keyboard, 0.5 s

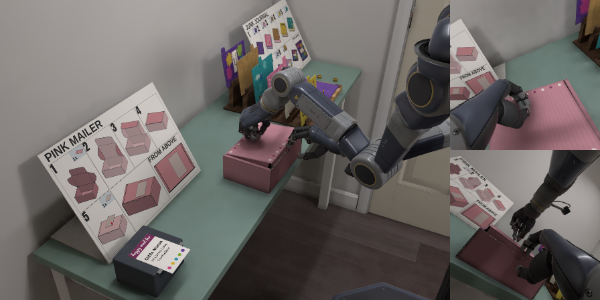R 203 724 1087, -63 67 40, -59 -74 32, 31, tips 14 25 124, 24 71 126, 6 69 125, -10 40 66, -21 40 59. L 94 710 1140, 18 97 15, 94 -13 -31, 0, tips 17 -46 119, 22 -58 123, 6 -59 122, -9 -40 59, -21 -40 54. Base. Camera 815, 0 56 83, 100 1 0

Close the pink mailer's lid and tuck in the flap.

R> x1 L> z31 thumb -1 11 3 index 1 -6 2 middle 0 -7 2 ring 0 0 3 little 0 0 4
